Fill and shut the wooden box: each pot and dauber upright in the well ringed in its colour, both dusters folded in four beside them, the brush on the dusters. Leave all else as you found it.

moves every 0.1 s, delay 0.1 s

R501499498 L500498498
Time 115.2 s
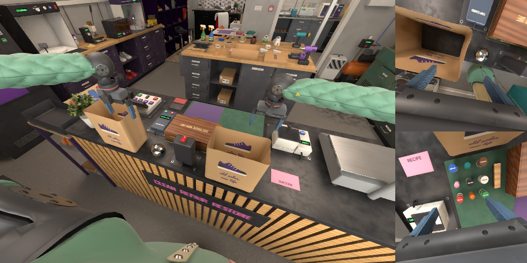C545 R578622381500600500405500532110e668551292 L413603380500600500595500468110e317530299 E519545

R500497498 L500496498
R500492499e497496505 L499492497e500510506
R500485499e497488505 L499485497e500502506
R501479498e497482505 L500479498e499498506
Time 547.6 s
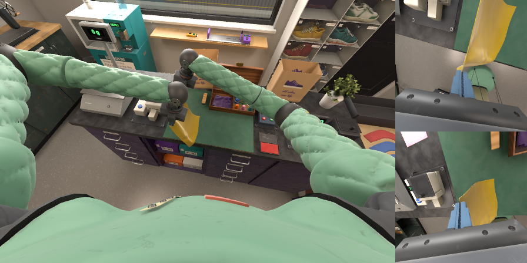C558 R474649407476597504595524482002e595621344 L464649354476597504595524483002e356562342 E500558

R489509501 L488509501500500501500
R489509501501500502500 L489510500500500502500
R489510502 L490511500501500502500
R491511501501500502500 L491511501501500502500
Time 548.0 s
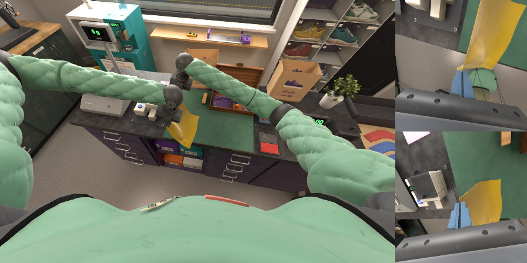C558 R469654407474597505595526482002e591624343 L459654355474597505595526482002e353564339 E500558

R491511501 L491511501
R492512501500500502500 L492512500500500502500e499503499
R492512500500500503500 L492512500501500503500
R494512500501500503500 L494512500501500503500
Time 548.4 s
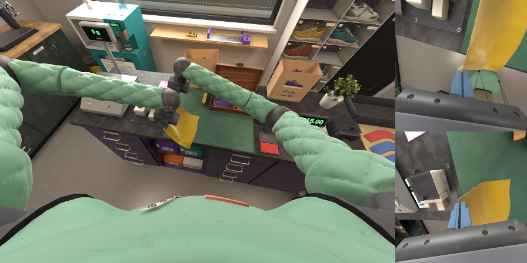C558 R464660408472596505594529482002e588627342 L455660356472596505594529482002e353565338 E500558

R496510500501500503500 L496511500500500503500
R497507500501500502500 L498508499500500502500
R499506500501500501500 L499505499
R500503499 L499502499501500501500
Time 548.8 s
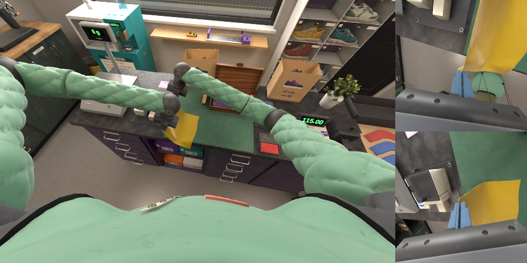C558 R462664409469595506593532483002e587629340 L452665356469595506593532483002e353568338 E500558

hold
hold
hold
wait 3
R502498499 L503499499
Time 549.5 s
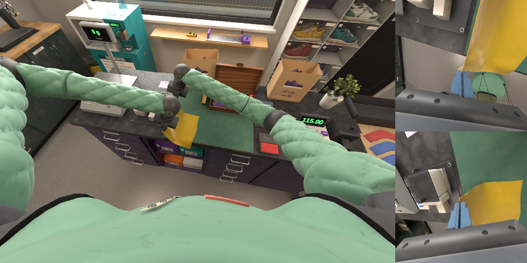C558 R462665409468595506593532483002e587629340 L452665356468595506593533483002e353568339 E500558

R503498499
hold
hold
hold
R502501499500500502500 L503501498500500501500
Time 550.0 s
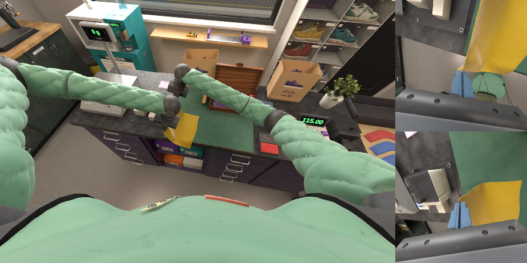C558 R462665409468595506593532483002e588629340 L452665356468595506593533483002e354568339 E500558

R504504498500501503500 L505504497500500502500
R508506498501501504500 L507507497500500503500
R509507498501501504500 L508508497501500504500
R511507496501500504500 L509507497501501505500
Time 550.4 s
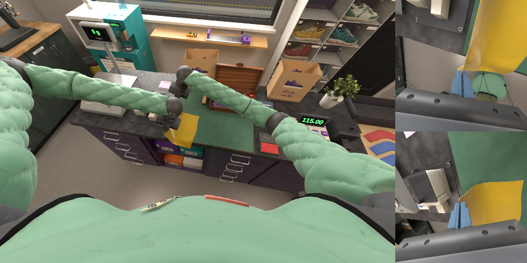C558 R465668409464593507591536482002e591632337 L455668356465593506592536483002e359571342 E500558

R512506495501500505500 L511506496501501505500e521505514
R513505496501501505500 L512505495501500505500e524504515
R514504496501501505500 L513504495501501505500e524506514
R515503496502501506500 L513503495501501505500
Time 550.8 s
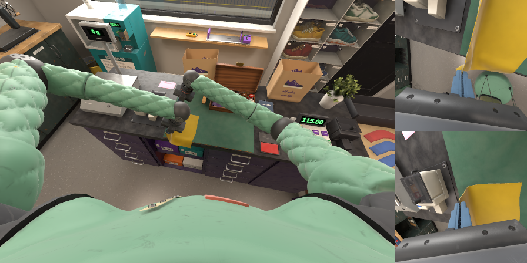C558 R469671407458590508588543482002e598635331 L459671355458590508589543483002e368572348 E500558

R514503495502501505500 L513503495501501505500
R515504495501501505500 L514504495501501505500
R514503495501501505500e510508486 L513504496501501505500
R515505495501501505500e510509485 L513504496501500506500
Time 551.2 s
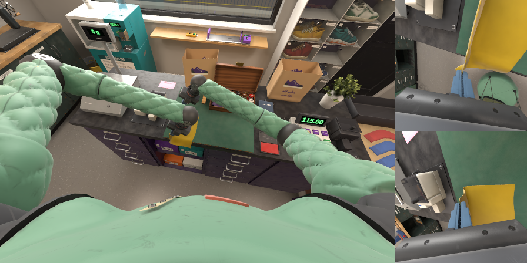C558 R475673406451587511585550481002e605638325 L464673353452587510585549482002e377576353 E500558

R513504495501500505500 L513504495501500505500
R514505496501500505500 L512505495501501505500
R514505496502501505500 L512505496502501505500
R512506495501501504500 L512506495501501504500
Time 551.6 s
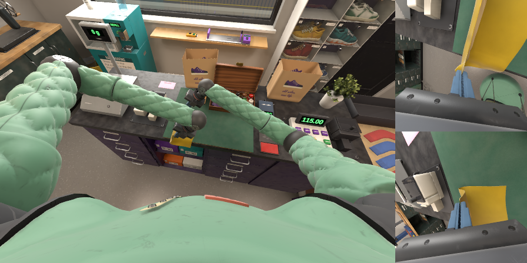C558 R481675404445583512580556482002e611641318 L469676352445583512581556482002e387579356 E500558

R513506495501501504500 L511506495501501504500
R512506496501501504500 L510507496501500504500e522505507
R512508496501501504500 L511507496501501503500e526497510
R511508497501500504500 L510507497501501503500e529492511
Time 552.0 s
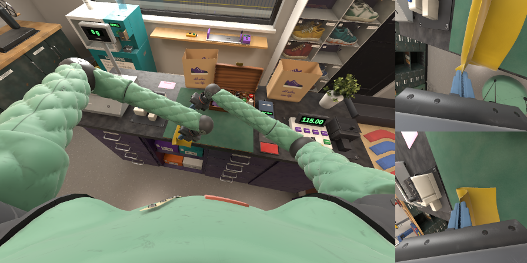C558 R486679403440579514577562481002e617643312 L474679350440579514577561482002e396581360 E500558

R511508496501500503500 L510508497501500503500e525497508
R511508496501501503500 L510509496501500503500e522504505
R510509496501501503500 L509509496501501503500e519508503
R509510496501501503500 L508509496501501503500
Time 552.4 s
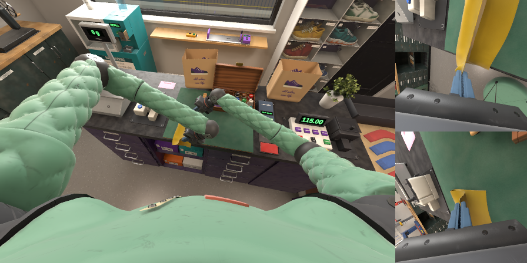C558 R491683401436575516573566481002e620645307 L478683349436576516574565482002e406582363 E500558

R508509496501501503500 L508510496501501503500
R508510496501501503500 L507511496501501503500
R508510497501500502500 L507511496500500502500
R507510497501500502500 L506510497500500502500
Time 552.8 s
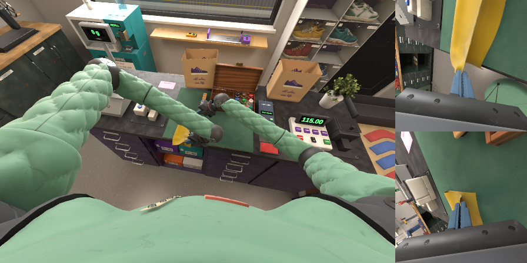C558 R495688400433572517570569481002e623646302 L482688348433572517570569482002e413587363 E500558

R505510497 L505509498
R503508498500500501500 L504507498501500501500
R501504499 L502505498
hold
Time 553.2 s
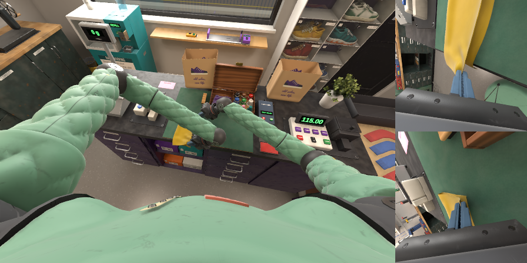C558 R498692400431571517568571482002e624647300 L484692348432571517569571483002e417590362 E500558

L499500498
R499498499
hold
hold
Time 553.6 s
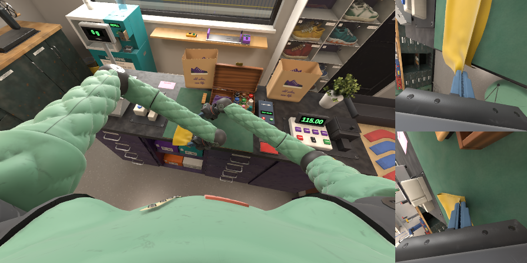C558 R498693400431571517568571482002e624647300 L485693348432571518569571483002e417590362 E500558

hold
hold
R498499499 L497499499
R497499499
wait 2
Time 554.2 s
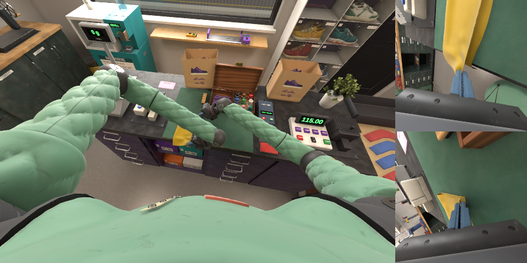C558 R497693400431571517568571482002e624647300 L484693348432571518569571483002e416590362 E500558

hold
hold
R499499499501500500512 L499499499500500500512
R499500499 L499500499
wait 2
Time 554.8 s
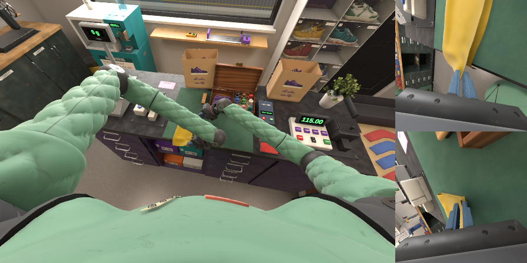C558 R497693400431571518568571482014e624647300 L484693348432571517569571483014e416590362 E500558

hold
R500498498
R502498498 L502498498
R505497498 L505497497
R507496497 L508496497
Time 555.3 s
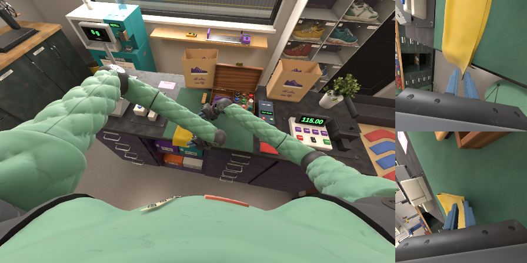C558 R499693399431571518568571482014e625647299 L485693347432571517569571483014e417591362 E500558

R510494496500500500503 L510495497500500500503e512497503
R512491495 L512492496e520489506
R514488495500500500506 L514488495500500500506e524482508
R514484495 L514483494e520482507
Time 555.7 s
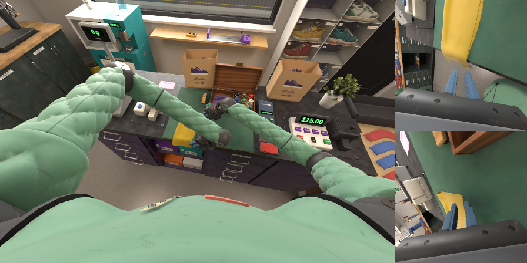C558 R504690398431570518568571482020e630645297 L491690346431571518568571482020e425586365 E500558

R512481495500500500504 L512480495500500500504e513486505
R508479496 L509479496e513481506
R506480497 L506481497e517475507
R503487499 L502488498e511481505
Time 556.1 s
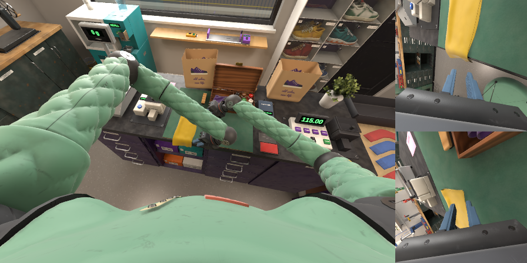C558 R509682397431570518568571482024e635641296 L495682345432571518568571482024e431577367 E500558

hold
hold
hold
hold
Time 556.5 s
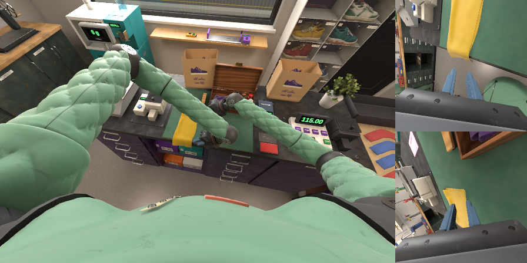C558 R509681397431570518568571482024e635641297 L495681345431571517568571482024e431575368 E500558

hold
R504495498500500499500 L498497498500504500500
R509492498501500497500 L495495498500509499500
R513490499502500496500 L493494497500513499500
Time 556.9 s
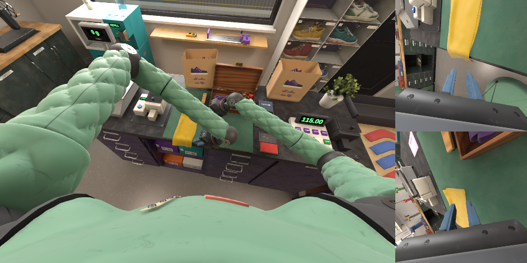C558 R511679396433572518569570483024e637640296 L494680344433571522568570478024e431574368 E500558

R515488499502500496500 L491494496499516499503
R517487500502499495500 L490494496499517499500
R517488500501499495500 L490495497499517499500e498482503
R516489500501500495500 L491496497499517499500e500484502
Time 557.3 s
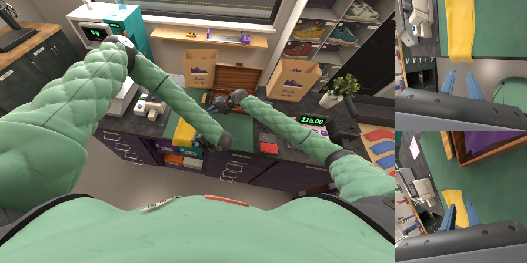C558 R518675397437575520574565485024e642635297 L491678344442572537561569461027e431567369 E500558

R517489500502500495500 L491496497500517499500e499484502
R517489501502499495500 L490498496499516499500e498484502
R516488501502499496500 L490498496499516499500
R517489501502500495500 L490498496500517499500
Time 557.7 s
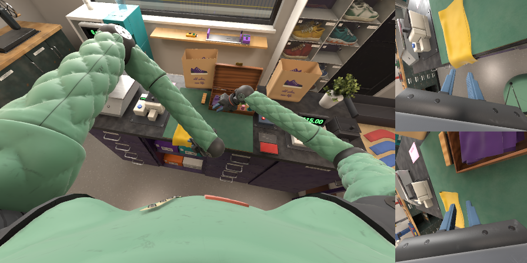C558 R526670398443579522579560487024e647630297 L487677342454574549550568445027e430560370 E500558

R517490501502500495500 L490498496501517499503
R516490501502499495500 L489499496503516500500
R517490501502499495500 L487500497504516501500e494497500
R517491501502500495500 L486501497505516501500e483506499
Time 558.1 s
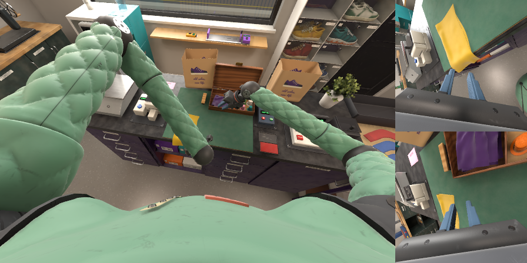C558 R534667399449582524583555490024e651625296 L482677342468572562535570437030e429557370 E500558

R517492502502500495500 L485502497505516501500e477510498
R516493502502500495500 L486503497505516501500e478511497
R517492502502501495504 L486504496505516501500e466518494
R517492503503501494500 L487505496505517501503e449527489
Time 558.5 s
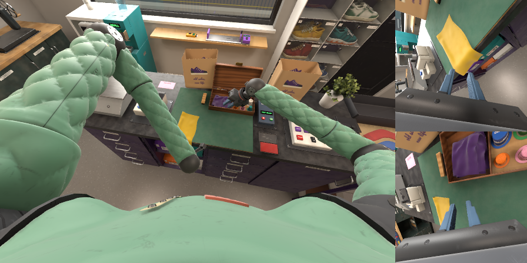C558 R542664400455585527587549491024e655620295 L477679341484566573517575436030e418563369 E500558

R517493503503502494507 L488505496505516501500e441532483
R517493503503502494500 L489505496506516501500e441531480
R518492504504502493503 L491505497506516501500e446525479
R518494504504502493500 L494506497507515501500e456523479
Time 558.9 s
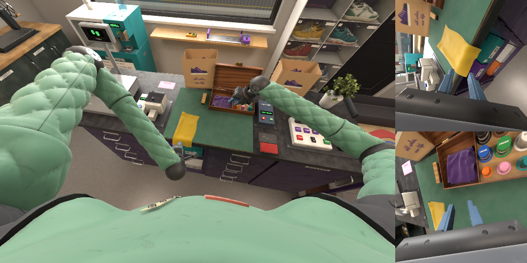C558 R551661402464588532591541491034e659616295 L473682339501560580501580440033e394577361 E500558

R518494504503502494503 L497506497509513500500e463523480
R518493505503502494500 L498508498512509499500e474529480
R518493505504502494503 L499509499515504497504e485533482
R518493505504502493500 L499511498517503496500e491535483
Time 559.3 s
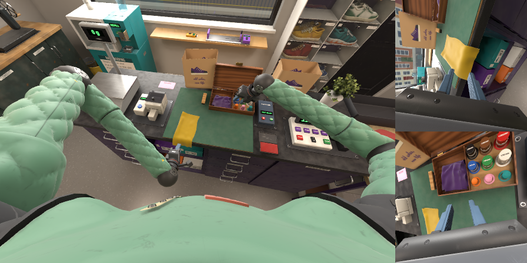C558 R559659405473589538594533490040e662613294 L472686339513546588494589455033e383590352 E500558

R518494505503503493504 L498513497517503497505e494535483
R517493506503503494500 L497514497517502497500e494535481
R517493506504502494500 L498514498517502497500e493535479
R517494506504502493500 L498514498517502497500e493534478
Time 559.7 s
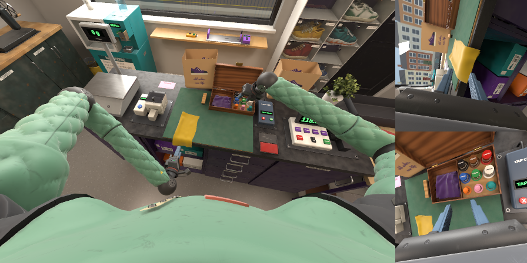C558 R567657408483589543596524488044e664610293 L472692339517521596497598479038e380606344 E500558

R517495506503502493506 L499514498517502497500e494532478
R518494506503502494500 L499512498517502497500e496529478
R518494507504502494503 L499511498517502497503e496528478
R517495507504502494500 L499510501517501496500e497527479
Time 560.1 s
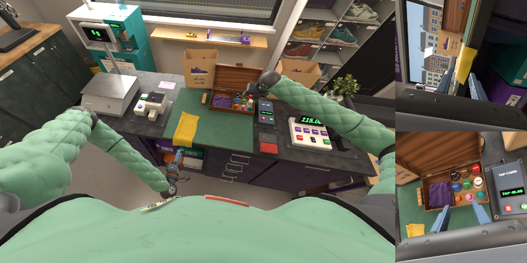C558 R576655411493587548598516486053e666608293 L472698338520495598501600505038e378620334 E500558

R517495507504502493503 L500510503517501496505e499526479
R518495507504502493500 L500508505516501497500e500524480
R518495508503502493503 L500508507516500497500e502523480
R518496508503502493500 L500508509517500496500e504524480
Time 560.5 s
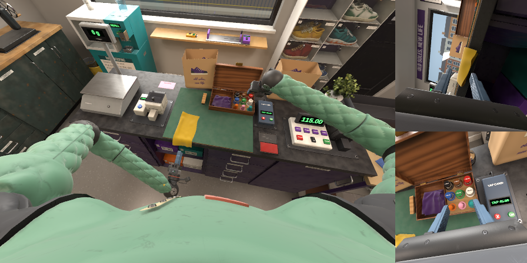C558 R584654415503585553598507484059e667606293 L472702341520470593506595530043e377632324 E500558

R517495508504502494500 L501507510516500496500e506522482
R513497505503502495500 L501506508513500497500e506517486
R509497503502502497500 L500503505509500498500e505512490
R503497501 L499501502
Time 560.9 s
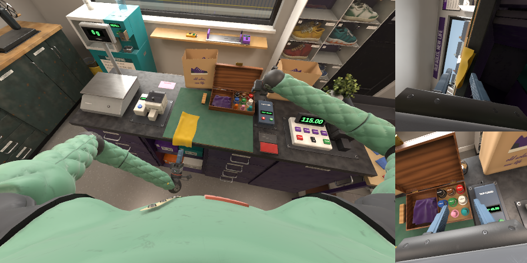C558 R590653418510582556598500481059e668605292 L472705345518451585511587548043e380639317 E500558

R500498500
hold
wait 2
L499499500
L499500503501500500500e499502497
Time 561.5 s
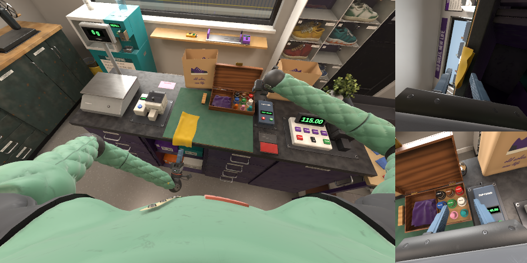C558 R590653419511582556598500481059e668605292 L472705345518450585511587548043e380640317 E500558

L499500505e498503495
L498500504e498502496
L499499504e499501497
L500499504e499501498
